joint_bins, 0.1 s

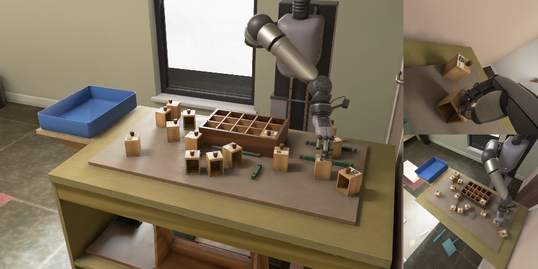R joints 113 -12 50 75 -94 -40 77, 532 194 90, 0 -1 -100, 94 35 0, 6, tips 12 29 105, 20 47 105, 5 48 105, -9 34 50. Torso joints 766. Base. Camera 1660 297 721, -81 -37 -46, -40 92 -3

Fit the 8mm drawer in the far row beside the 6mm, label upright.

130 129 130 129 130 127 126 0 128 128 128 128 128 128 128 128 128 128 129 127 128 128 128 128
